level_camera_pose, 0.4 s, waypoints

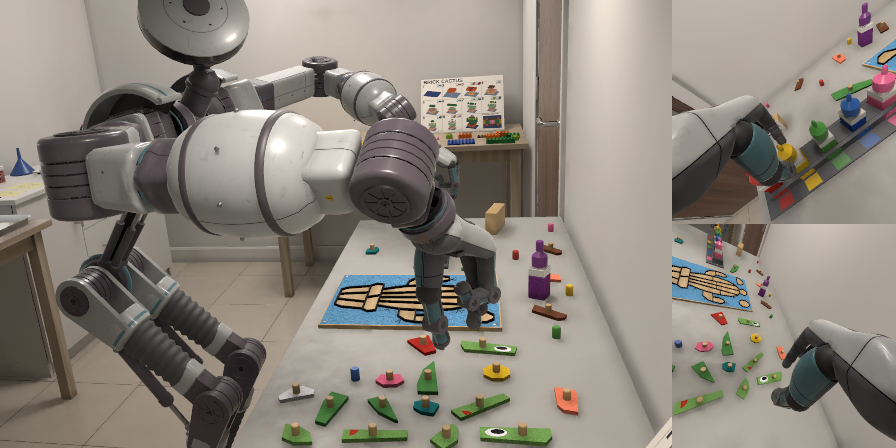R 124 363 732, 0 100 0, 76 0 64, 25, tips 21 26 154, 23 89 155, 9 54 93. L 244 454 1678, -1 100 0, -94 -1 34, 20, tips 22 -30 153, 23 -86 155, 9 -54 93. Base. Camera 557, -2 29 96, 100 8 0
R531591433500600500576500564025t500500500i500500500m500500500 L561614669499600500406499534020t500500500i500500500m500500500 B500500500

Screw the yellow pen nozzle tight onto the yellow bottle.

R531591433500600500577500564026t499500499i501500500m500500499 L561614669500600500408500460019m500500499
